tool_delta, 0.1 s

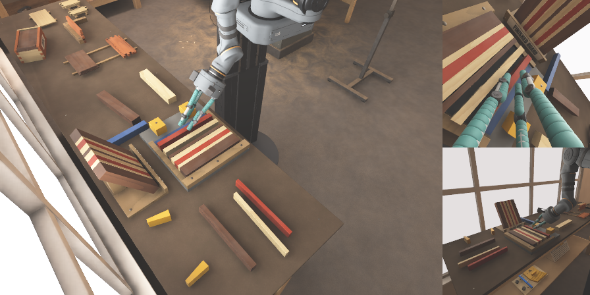R -133 782 739, -55 69 -47, -53 -72 -44, 27. Base. Camera 863, 0 78 62, 100 0 0

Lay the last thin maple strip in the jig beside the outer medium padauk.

R535518489500510490498 B500500500
